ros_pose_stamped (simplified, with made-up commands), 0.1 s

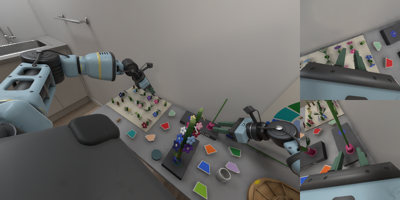R 637 46 58, 8 76 -64, 99 -11 0, 40. L 582 435 100, 52 -25 -82, -45 -89 -2, 25. Base. Head 44 42. Camera 177 58 521, 53 52 -67, 70 -71 0
right_pose: {position: {x: 0.6369, y: 0.0462, z: 0.0581}, orientation: {x: -0.676, y: -0.605, z: -0.313, w: 0.282}}
right_gripper: {position: 0.0399}
left_pose: {position: {x: 0.5823, y: 0.4355, z: 0.1000}, orientation: {x: 0.927, y: -0.222, z: 0.294, w: 0.062}}
left_gripper: {position: 0.0252}
base: {forward: 0.0000, left: 0.0000, turn_left: 0.000}
head: {pan: 0.774, tilt: 0.736}

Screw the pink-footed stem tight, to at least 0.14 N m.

right_pose: {position: {x: 0.6370, y: 0.0462, z: 0.0581}, orientation: {x: -0.676, y: -0.605, z: -0.313, w: 0.281}}
left_pose: {position: {x: 0.5875, y: 0.4597, z: 0.0908}, orientation: {x: 0.936, y: -0.148, z: 0.317, w: 0.040}}
base: {forward: -0.0001, left: 0.0001, turn_left: 0.000}
